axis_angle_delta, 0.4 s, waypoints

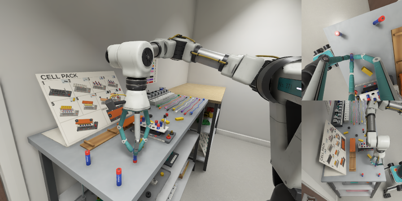R 455 52 49, 0 0 -100, 55 -84 0, 12, tips 0 -12 200, 11 7 200, -11 6 200. Base. Camera 278 393 325, 35 -90 -27, -93 -37 5

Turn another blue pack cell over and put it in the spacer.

position: -0.1 0.0 0.0; rotation: 0.75 0.66 -0.01 0.4; gripper: 0.0; thumb: 0.0 1.2 -0.4; index: -1.6 -0.9 -0.7; middle: 1.6 -0.9 -0.7
base: 0.0 0.1 0.0
